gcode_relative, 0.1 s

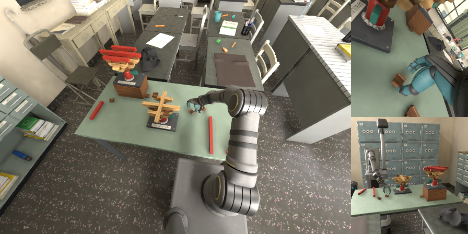R 556 149 51, 0 0 -100, 55 83 0, 48, tips 13 9 104, 18 70 105, 4 70 105. Base. Head 10 57. Camera 9 171 763, 54 9 -84, 17 -98 0

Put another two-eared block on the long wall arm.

G91 G1 X0.1 Y-0.2 Z-6.4 A0.0 B0.0 C0.0 S47.7
